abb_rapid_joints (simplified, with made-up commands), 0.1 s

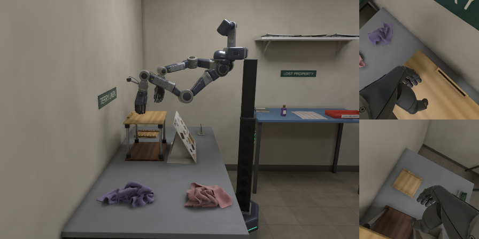R joints 1 93 -107 47 -81 72 -50, 628 31 1132, 6 62 -79, 17 -78 -60, 47, tips 15 16 124, 21 78 125, 4 78 125, -12 78 121, -27 80 109. L joints 34 58 -11 58 15 -106 74, 583 425 1135, 19 -61 -77, 0 -79 62, 46, tips 16 -16 124, 21 -77 125, 4 -78 125, -13 -78 122, -27 -81 109. Torso joints 780. Base. Camera -183 2066 1508, 28 -93 -24, -96 -29 0
T_ROB_R: MoveAbsJ [0.7,92.9,-107.0,46.9,-81.5,72.4,-50.1], v10, fine, tool0;
T_ROB_R: g_MoveTo 47.4;
T_ROB_R: Set_thumb [15.1,15.6,124.4];
T_ROB_R: Set_index [20.8,77.9,125.0];
T_ROB_R: Set_middle [3.9,78.1,124.9];
T_ROB_R: Set_ring [-12.3,77.9,121.4];
T_ROB_R: Set_little [-27.3,79.8,109.3];
T_ROB_L: MoveAbsJ [34.5,57.8,-11.2,57.7,14.7,-106.4,74.0], v10, fine, tool0;
T_ROB_L: g_MoveTo 46.2;
T_ROB_L: Set_thumb [15.5,-16.3,123.9];
T_ROB_L: Set_index [21.1,-77.5,125.3];
T_ROB_L: Set_middle [3.7,-77.5,125.4];
T_ROB_L: Set_ring [-12.8,-77.8,121.6];
T_ROB_L: Set_little [-27.5,-80.7,109.3];
Set_torso [779.8];
Set_base [0.0,0.0,0.0];

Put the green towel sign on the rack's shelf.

T_ROB_R: MoveAbsJ [0.1,92.9,-107.0,46.6,-81.5,72.6,-49.9], v500, fine, tool0;
T_ROB_R: g_MoveTo 47.6;
T_ROB_R: Set_thumb [14.9,15.0,124.3];
T_ROB_R: Set_index [20.6,77.3,125.0];
T_ROB_R: Set_middle [4.0,78.4,124.7];
T_ROB_R: Set_ring [-12.3,78.1,121.4];
T_ROB_R: Set_little [-27.3,80.0,109.3];
T_ROB_L: MoveAbsJ [34.8,57.9,-11.1,57.2,14.8,-106.0,73.5], v500, fine, tool0;
T_ROB_L: g_MoveTo 46.6;
T_ROB_L: Set_thumb [15.5,-15.6,124.6];
T_ROB_L: Set_index [21.2,-77.3,125.3];
T_ROB_L: Set_little [-27.4,-80.5,109.3];
Set_base [-18.3,-21.3,-6.1];
